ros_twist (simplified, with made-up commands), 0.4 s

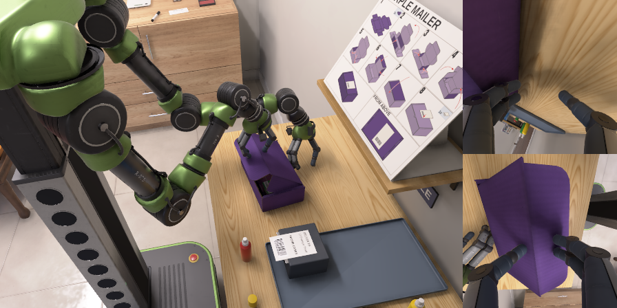R 455 45 163, -5 0 -100, -99 -11 5, 40, tips 0 -29 145, 12 28 146, -12 28 146. L 632 65 40, -12 -58 -81, 91 26 -31, 59, tips 0 39 145, 12 -38 146, -12 -38 147. Base. Camera 290 -781 945, 7 73 -68, 98 -17 -8

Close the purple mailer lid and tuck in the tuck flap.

right_twist: {linear: {x: 0.003, y: -0.006, z: -0.011}, angular: {x: 0.05, y: -0.54, z: 0.00}}
right_gripper: {position: 0.031}
right_thumb: {thumb_x: 0.000, thumb_y: 0.006, thumb_z: 0.001}
right_index: {index_x: 0.000, index_y: -0.003, index_z: 0.002}
right_middle: {middle_x: 0.000, middle_y: -0.006, middle_z: -0.001}
left_twist: {linear: {x: -0.002, y: 0.000, z: 0.000}, angular: {x: 0.00, y: 0.00, z: 0.00}}
left_gripper: {position: 0.060}
left_thumb: {thumb_x: 0.000, thumb_y: 0.000, thumb_z: 0.000}
left_index: {index_x: 0.000, index_y: 0.000, index_z: 0.000}
left_middle: {middle_x: 0.000, middle_y: 0.000, middle_z: 0.000}
cmd_vel: {linear: {x: 0.000, y: 0.000}, angular: {z: 0.000}}
